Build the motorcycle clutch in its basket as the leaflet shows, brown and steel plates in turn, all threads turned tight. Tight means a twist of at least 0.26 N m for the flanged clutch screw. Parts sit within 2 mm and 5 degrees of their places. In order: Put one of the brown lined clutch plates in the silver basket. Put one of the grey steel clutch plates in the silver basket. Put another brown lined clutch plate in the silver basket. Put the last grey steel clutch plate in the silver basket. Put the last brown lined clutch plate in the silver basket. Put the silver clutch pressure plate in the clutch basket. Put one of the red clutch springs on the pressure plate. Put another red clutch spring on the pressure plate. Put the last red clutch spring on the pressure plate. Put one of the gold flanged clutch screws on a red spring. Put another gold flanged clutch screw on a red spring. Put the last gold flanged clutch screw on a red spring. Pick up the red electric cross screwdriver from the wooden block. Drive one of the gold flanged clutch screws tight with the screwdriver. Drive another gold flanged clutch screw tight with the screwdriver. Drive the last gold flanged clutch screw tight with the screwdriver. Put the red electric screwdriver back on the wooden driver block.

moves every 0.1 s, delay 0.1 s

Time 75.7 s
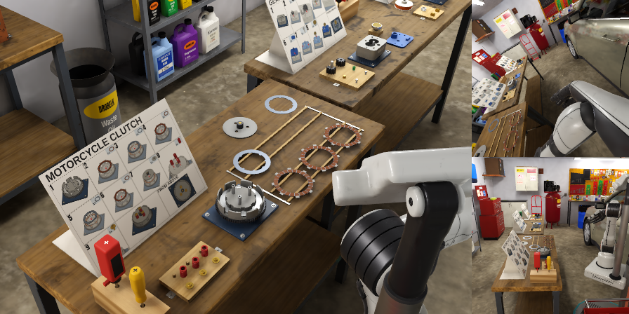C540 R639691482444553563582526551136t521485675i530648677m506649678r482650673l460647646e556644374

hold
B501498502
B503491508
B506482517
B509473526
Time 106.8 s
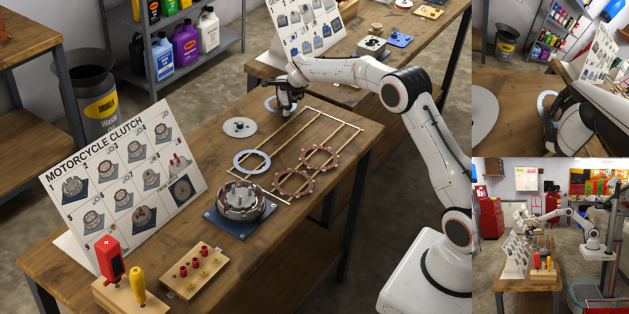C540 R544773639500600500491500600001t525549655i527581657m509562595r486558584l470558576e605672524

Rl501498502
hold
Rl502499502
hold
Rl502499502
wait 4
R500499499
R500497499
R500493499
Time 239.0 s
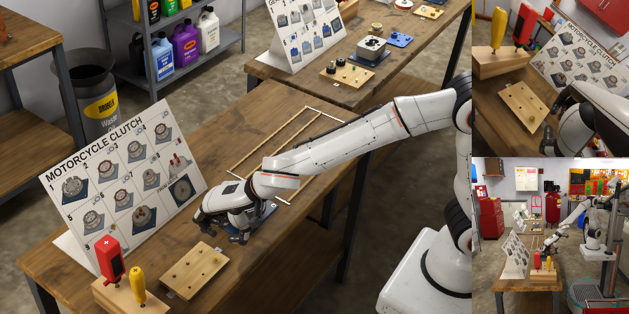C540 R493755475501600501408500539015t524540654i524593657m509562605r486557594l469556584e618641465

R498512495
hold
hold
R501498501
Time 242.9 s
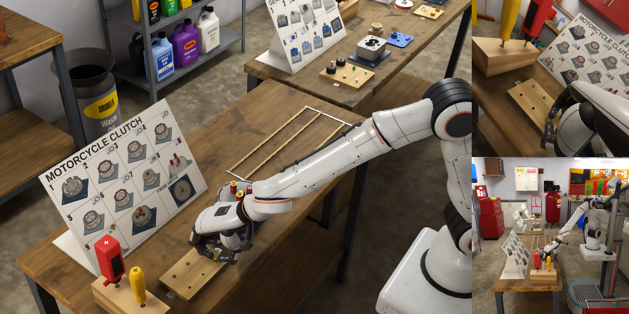C540 R489767470500600500408500539002t525548654i526580656m509563594r486559583l469558576e609644464

R505470509
R509467521501500500500
R513468533501500501500
R517470541
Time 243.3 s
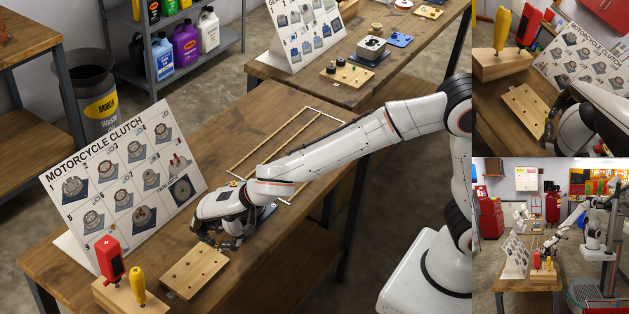C540 R490757473500600500408500539002t525548654i526580656m509563594r486559583l469558576e615642465

R518472544501500500500
R520475545502500500500
R522480546
R524486547501500501500
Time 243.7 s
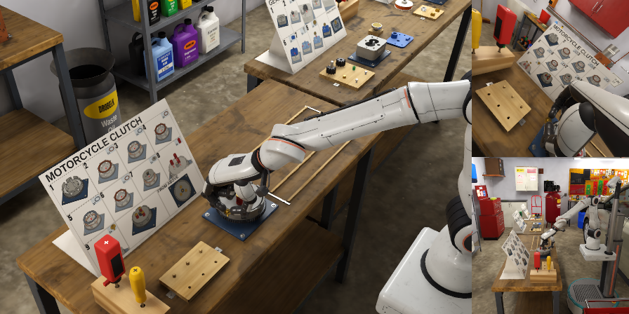C540 R498743493498600502408498539002t525548654i526580656m509563594r486559583l469558576e626639468

R525491547
R525496546502500500500
R522501540502500500500
R514510525
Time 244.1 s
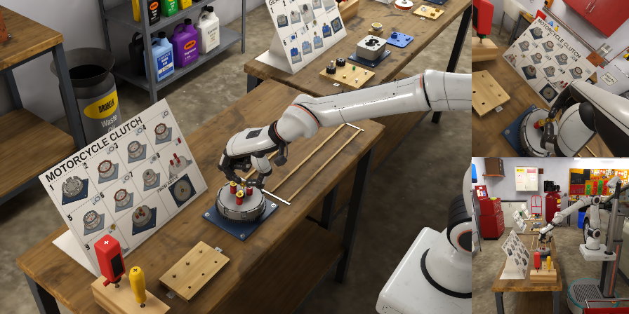C540 R507739511497600502408496539002t525548654i526580656m509563594r486559583l469558576e633638469

R507516511
R502512503
R501504501
hold
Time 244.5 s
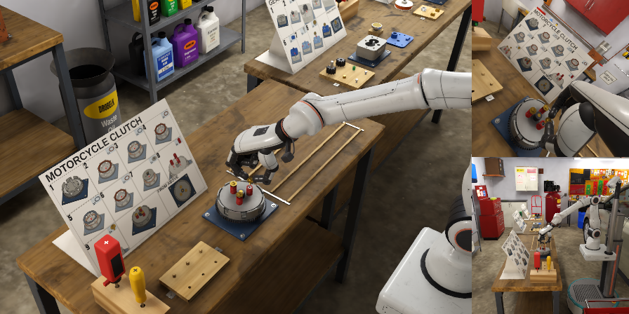C540 R512744521497600503408496539002t525548654i526580656m509563594r486559583l469558576e632638470

hold
hold
R501502498500500499500
R501504498499500499500
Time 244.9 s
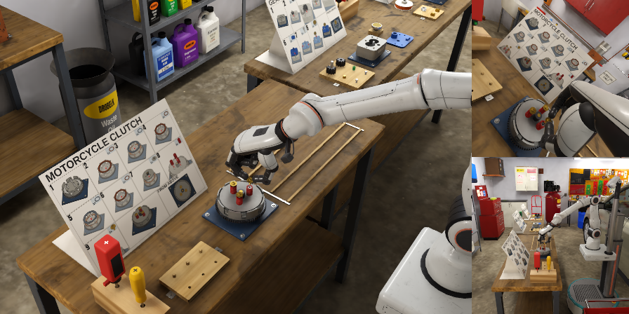C540 R511744521497600504408496539002t525548654i526580656m509563594r486559583l469558576e632638470

R501505499
R501504501
R501504501
R501504501
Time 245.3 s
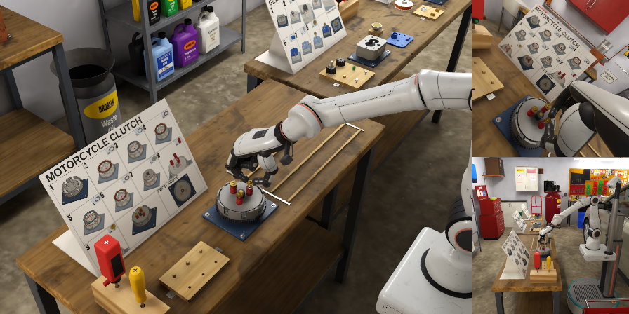C540 R512746520498600503408497539002t525548654i526580656m509563594r486559583l469558576e631638471

R501502500
hold
hold
R501501500
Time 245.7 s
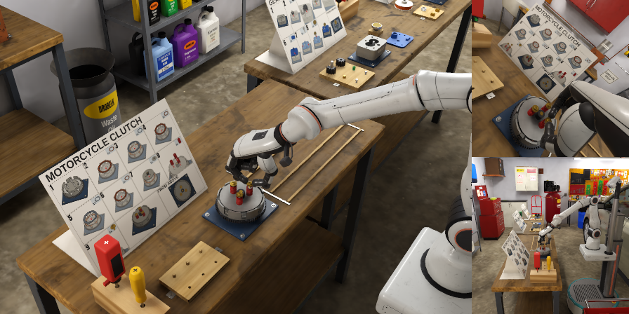C540 R511748521498600503408497539002t525548654i526580656m509563594r486559583l469558576e630639471

R501503500
hold
hold
hold
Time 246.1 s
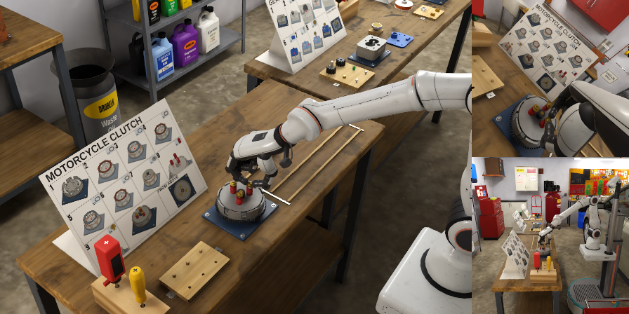C540 R511749521498600503408497539002t525548654i526580656m509563594r486559583l469558576e630639471

R501500500i500499499
Rt500499500i500499500
Ri500501500
Rt500498500i500502500
Rt500497500i500503500
Rt500496500i499503500
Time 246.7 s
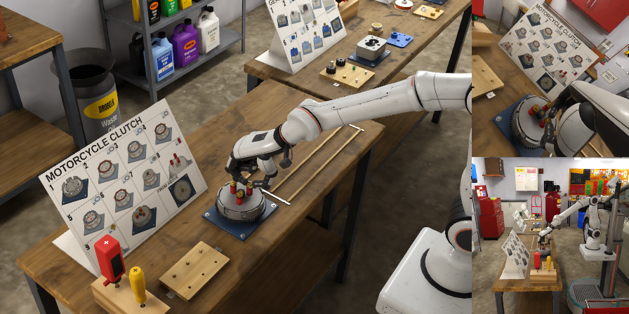C540 R511749521498600503408497539003t525547654i526581656m509563594r486559583l469558576e630639471

Rt500492500i499510500m500500503r500499503l500499502
Rt500495500i499509500m500501505
Rt499498500i499507500m500501506l500499502
Rm500499508r500500503l500500502
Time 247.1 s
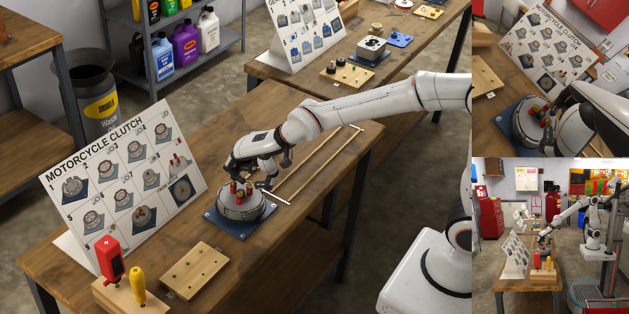C540 R511749521498600503408497539015t525540654i525590656m509563596r486558585l469557577e630639471

Rt500501501l500500502
Rm499499505r500500503l500500502
Rr500500503l501500502
Rl501500502
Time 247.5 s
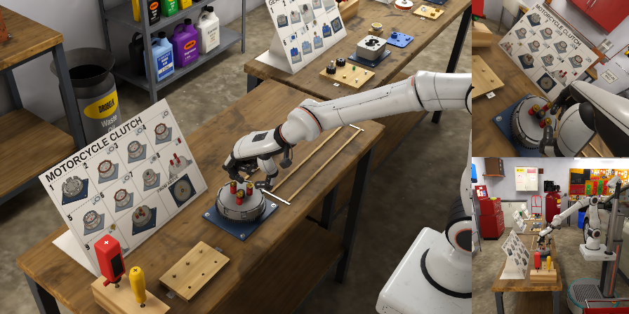C540 R511749521498600503408497539015t524541655i524592656m509562604r486558588l469557580e630639471

Rr500500503l501500502
R501492500l500500502
R501483500r500499502
R501478500r500499502l500499502
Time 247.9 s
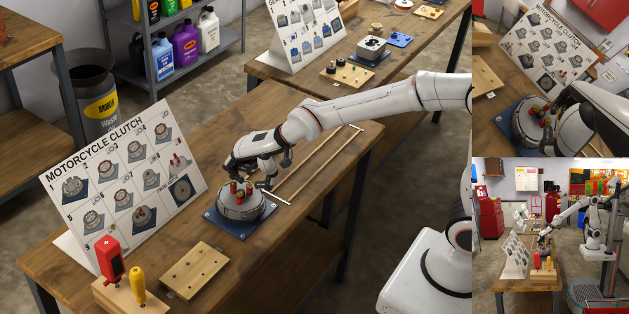C540 R511748521498600503408497539015t525541655i524592656m508562605r486558592l469557582e630639471

R501480500
R501487500l501499501
R501494500
hold
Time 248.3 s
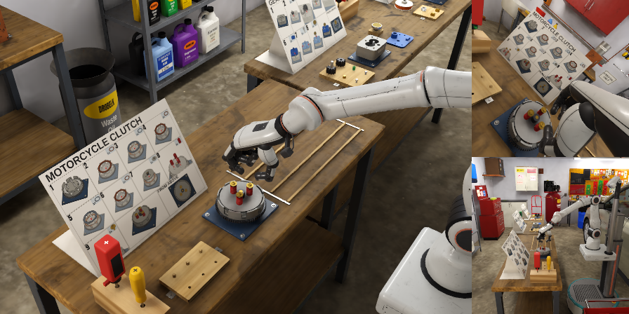C540 R511740521498600503408497539015t525541655i524592656m508562605r486557594l469556584e633638470

hold
hold
Rt500498503i500503504m500500503
Rt500487514i499517516m499501520
Rt499469521i502536521m498525553
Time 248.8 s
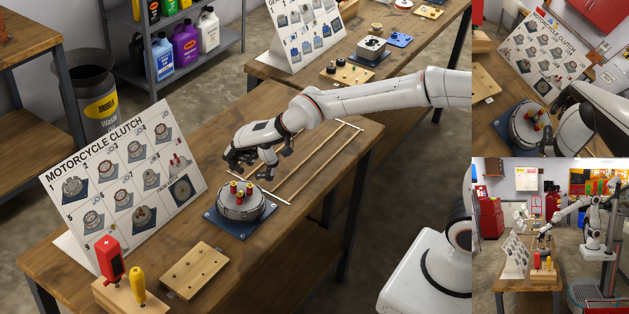C540 R511740521498600503408497539016t525540656i524593657m508562606r486557594l470556584e633638470

Rt498453517i507547515m499568566
Rt499457506i507532505m499583548
Rt498474499i507514499m502553518
Ri504505499m502528501
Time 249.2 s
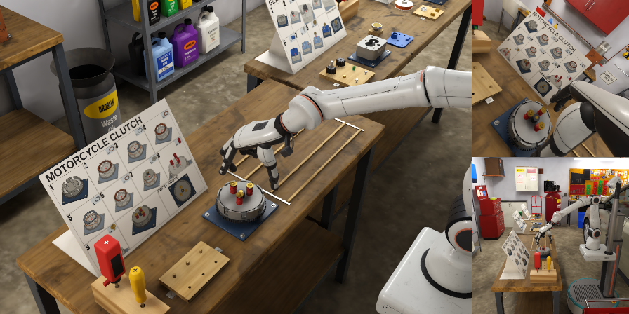C540 R511740521498600503408497539128t523489677i530643679m507634679r486557594l470556584e633638470

Ri503507498
hold
hold
hold
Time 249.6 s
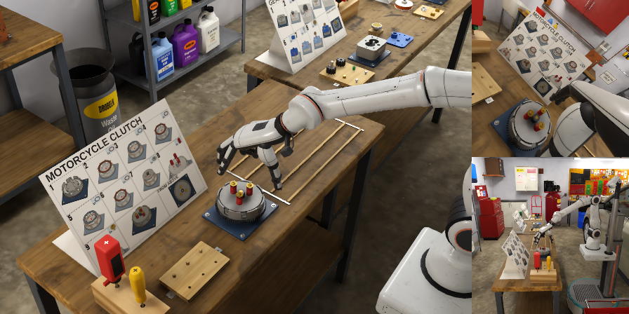C540 R511740521498600503408497539136t522484675i534648677m509649678r486557594l470556584e633638470

R500489499499500500500t500505501i500499500m500499500
R497479496497500501500t500513502i500493501m500493500
R487474487493502504500t500518502i500488501m500488500
R477477478489503506500t499515501i500487500m500488500
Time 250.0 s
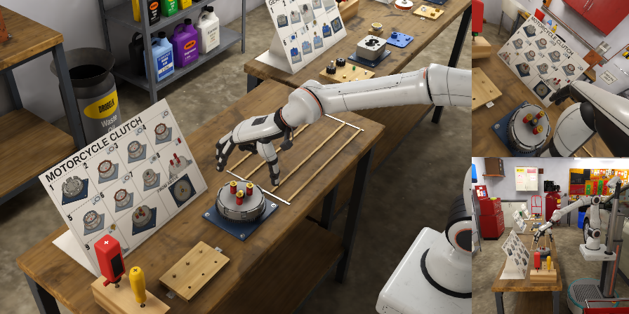C540 R511736520497600501408497539135t522490676i534645678m509647678r486557594l470556584e634638469

R471482472486503507500t499511500i500489500m500488500
R469486471485503509500t500511500i500489500m500488500
R468487470484503510500t500512500i500488500m500488500
R468487469484503510500t500512500i500489500m500488500
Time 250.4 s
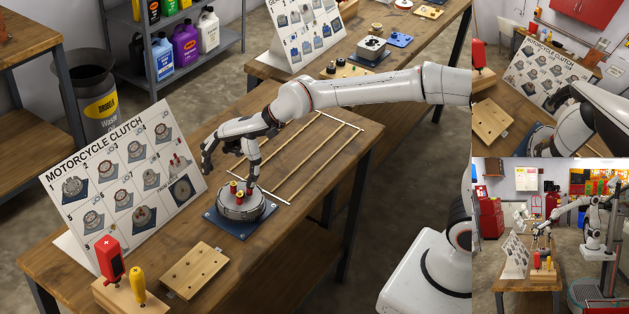C540 R498728508487598483410496544101t521508677i534629678m509631678r486557594l470556584e631638470

R467488469484504510500t500509500i500489500m500488500
R467488469483504510500t500507500i500489500m500488500
R468489469483504510500t500499500i500499500m500499500
R468488470484504510500t501509499i500496500m500496499r500500497l500500498
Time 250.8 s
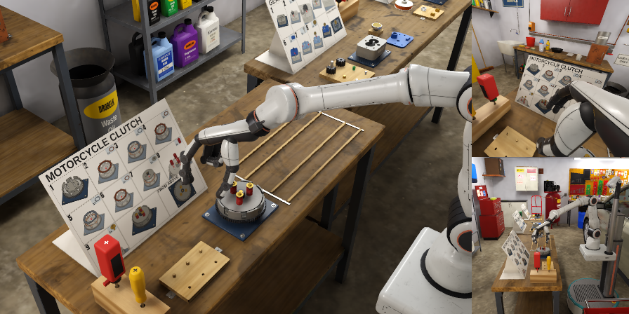C540 R481721491472587459414496550071t521521677i534613678m508614678r486557594l470556584e625640471

R468488469484504510500t500501500m500496500r499500500l500500501
R467489469483504510500t500505499i500495499m500495499r500500499l501500500
R467489468483504510500t500513498i499490499m500491499r500501497l500501497
R468489468484504510500t500499500i500499500m500499500r500500501l500500501
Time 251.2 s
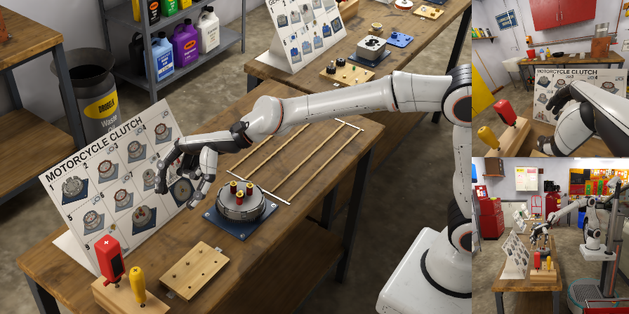C540 R465716476459571442417497555064t522525676i533610678m508610677r486557593l470556584e618641472

R468489469485504510500i500502501
R468491468485504509500l500500502
R470497468487503508500l501500500
R473502471491503506500
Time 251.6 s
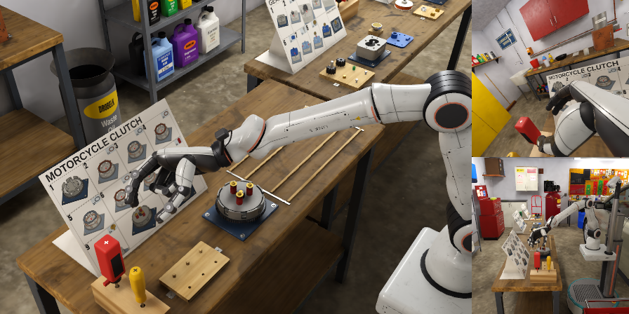C540 R450711461449551431419499559064t522524677i533610678m509609677r486557594l469556584e608645471

R480506477495502504500t500499500
R488506483
R495503492499501501500
R499501498
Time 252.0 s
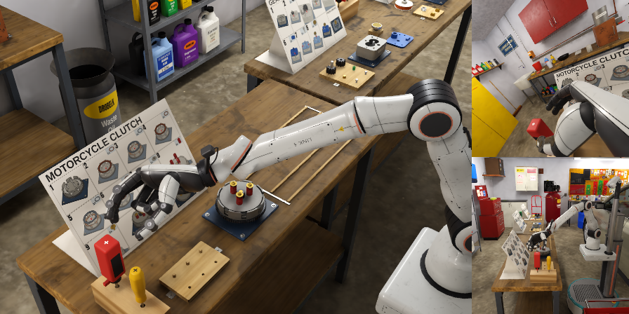C540 R442714451446544429420500560065t521523677i533610678m509610678r486557594l470556584e600649469

hold
hold
hold
R496503495500501500500
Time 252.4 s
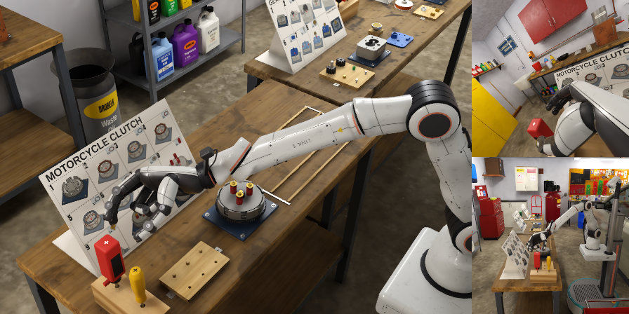C540 R441714451445544429421500561065t521523677i533610678m509610678r486557594l470556584e600649469

R491507490500502500500
R489509486500502500500
R490507487
R491506489
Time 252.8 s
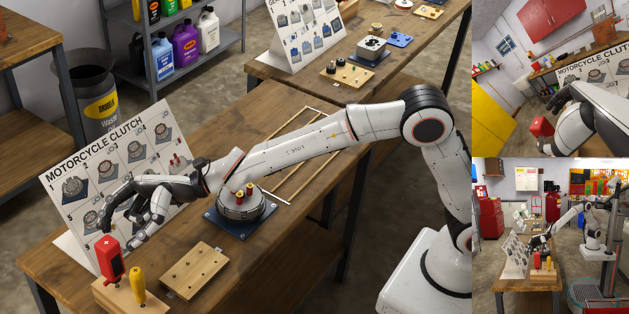C540 R437717447444544430422500562066t521523677i533610678m509610678r486557594l470556584e596651468

R492505489
R493505490
R494504491
R496502494
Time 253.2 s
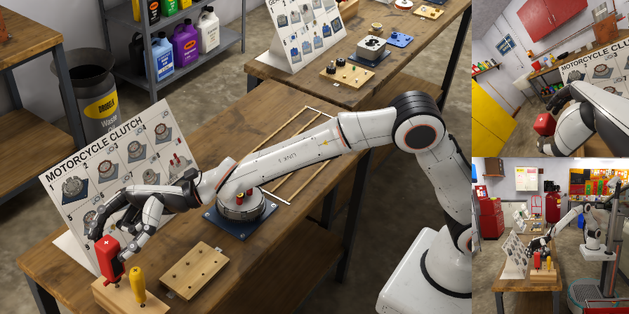C540 R433721442444544430422500563066t521523677i533610678m509610678r486557594l470556584e592653466

hold
hold
hold
hold
Rt501511500i497491499m497490500
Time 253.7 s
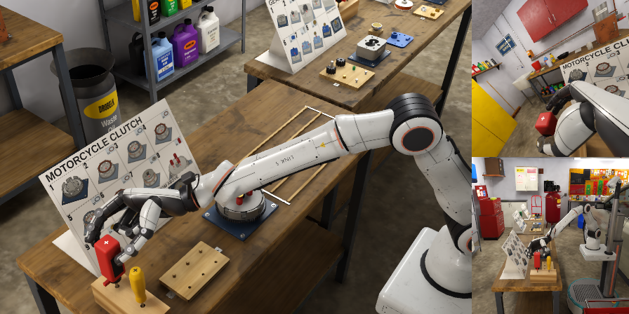C540 R432721441444544430422500563066t521523677i533610678m509610678r486557594l470556584e591654465

Rt501517501i499493501m496492502
Rt502524499i499484497m498484495
Rt502525498i500484497m500485495
Rt502531493i499484496m501485494
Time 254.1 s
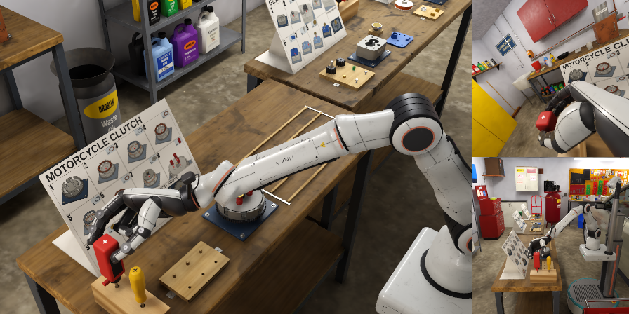C540 R432721441444544430422500563043t523536678i532601678m505599678r486557594l470556584e591654465

Rt501531493i499484496m500485494
Rt499532492
Rt498532492
Rt496533492m501486494
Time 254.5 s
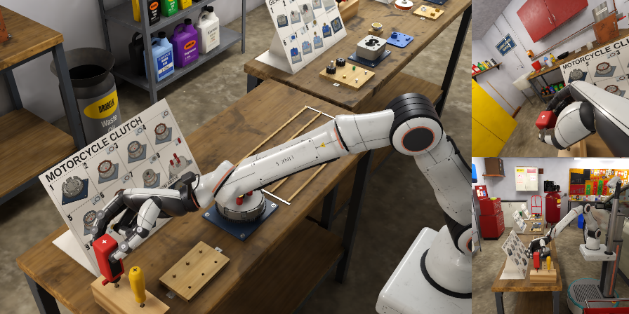C540 R432721441444544430422500563036t523538679i532596677m505594675r486557594l470556584e591654465

Rt496533491
hold
hold
R501497501
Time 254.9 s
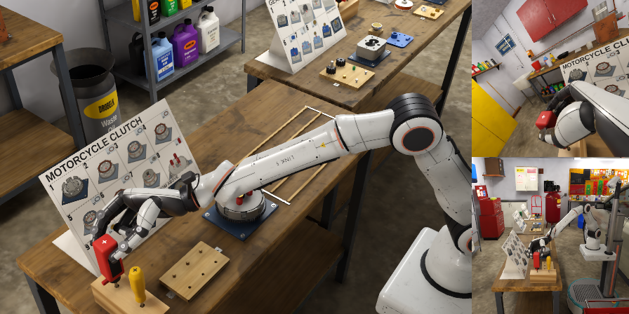C540 R432721441444544430422500563036t523538679i532596677m505594675r486557594l470556584e591654465

R501494501
R501487501
R501479501
R501471501501500501500
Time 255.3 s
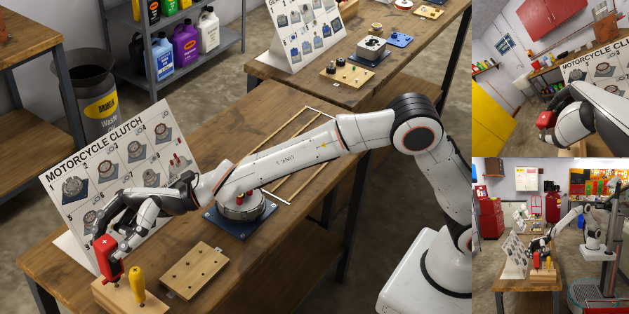C540 R432720441444544430422501563036t522538679i532596677m505595675r486557594l470556584e591654465

R502469501
R502468500
R501468500
R501471501
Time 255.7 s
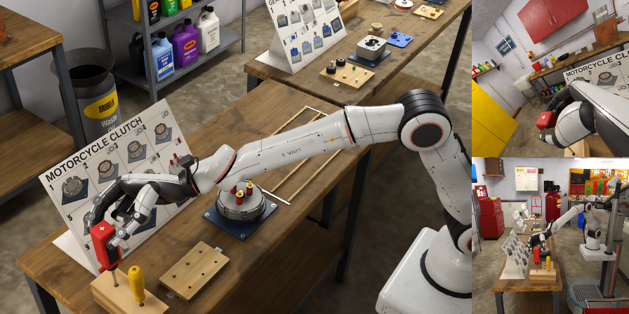C540 R432709441444544430422501563036t521538679i532596677m505595675r486557594l470556584e595652465

R502478501
R501487501
R501494500
hold
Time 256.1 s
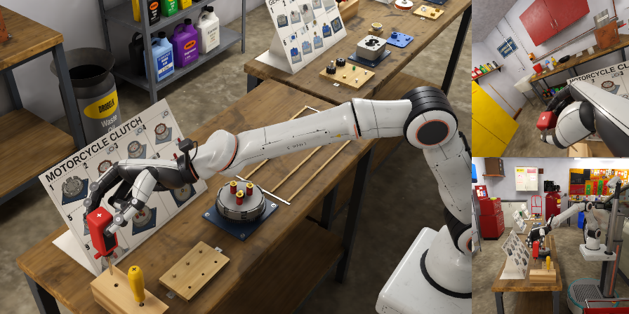C540 R432700441444545430422500563036t518538679i532595677m505596675r486557594l470556584e597650465

hold
Rt502533491
hold
hold
hold
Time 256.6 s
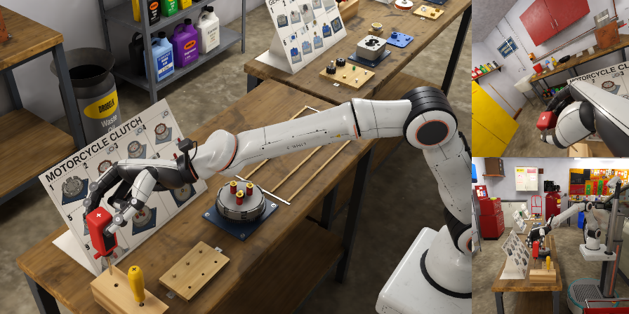C540 R432700441444544430422500563036t518538679i532595677m505596675r486557594l470556584e597650465

hold
R503497500
hold
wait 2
R502488501
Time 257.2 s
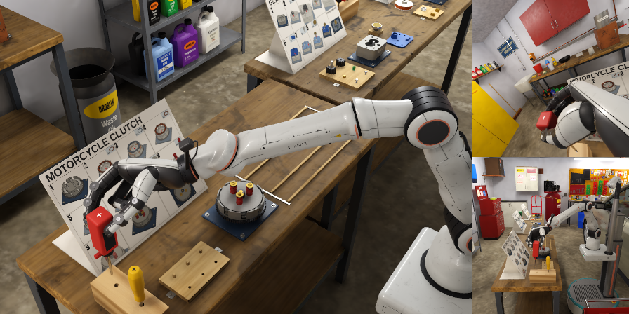C540 R432700441444544430422500563036t518538679i532595677m505596675r486557594l470556584e597650465

R505478503
R514473512
R522479521
R528487526499500500500
